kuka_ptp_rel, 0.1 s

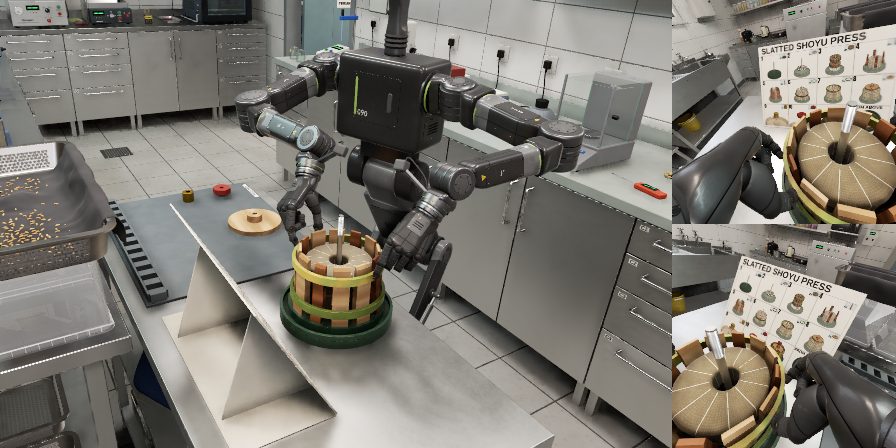R joints 79 2 -87 79 41 -68 102, 534 161 153, 5 42 -90, 99 -14 -2, 29, tips 10 18 123, 13 80 125, 6 43 70, -10 40 63, -21 40 56. L joints 76 73 -83 99 75 -42 51, 523 354 155, 8 -40 -91, -98 -22 1, 28, tips 12 -19 124, 13 -81 125, 6 -44 68, -10 -41 61, -21 -40 55. Torso joints 369. Base. Camera 1374 872 741, -71 -54 -45, -62 78 5

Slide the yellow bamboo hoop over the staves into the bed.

R: PTP_REL {A1 -0.14, A2 1.40, A3 0.15, A4 1.51, A5 -0.08, A6 -0.15, A7 -0.02}
R: GRIP(28.2)
R: SET_thumb({thumb_x 0.2, thumb_y -3.3, thumb_z 0.7})
R: SET_index({index_x 0.0, index_y 2.6, index_z 0.0})
R: SET_middle({middle_x 0.0, middle_y 0.0, middle_z 1.6})
R: SET_little({little_x -0.7, little_y 0.0, little_z 1.0})
L: PTP_REL {A1 -0.06, A2 0.49, A3 0.24, A4 -0.67, A5 1.36, A6 0.10, A7 -1.75}
L: GRIP(25.7)
L: SET_thumb({thumb_x -0.6, thumb_y 3.2, thumb_z 0.4})
L: SET_index({index_x -0.1, index_y -3.2, index_z 0.7})
L: SET_middle({middle_x 0.0, middle_y 0.0, middle_z 1.3})
L: SET_ring({ring_x 0.0, ring_y 0.1, ring_z 1.1})
L: SET_little({little_x -0.2, little_y 0.0, little_z 1.0})
